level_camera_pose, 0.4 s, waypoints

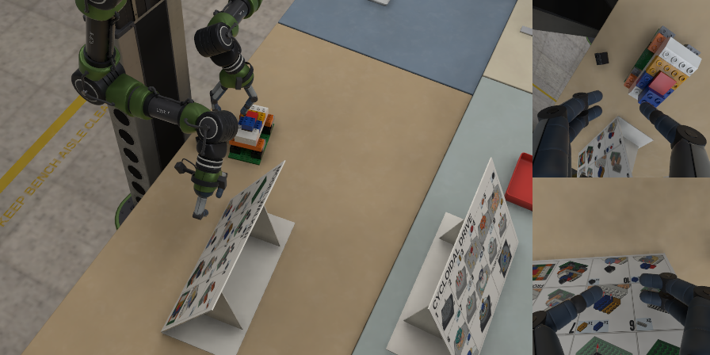R -112 1372 890, 0 100 0, 34 0 94, 44, tips 0 -31 129, 12 30 130, -12 30 130. L -69 1363 1195, -13 98 -17, 98 16 15, 51, tips 0 34 145, 12 -34 147, -12 -34 147. Base. Camera 1536, 2 82 58, 100 -2 0
R472843472500600500534500594044t500500500i500500500m500500500 L483841549487598483598516515051t500500500i500500500m500500500 B500500500

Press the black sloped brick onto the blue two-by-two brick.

L470850550475591467557541571052
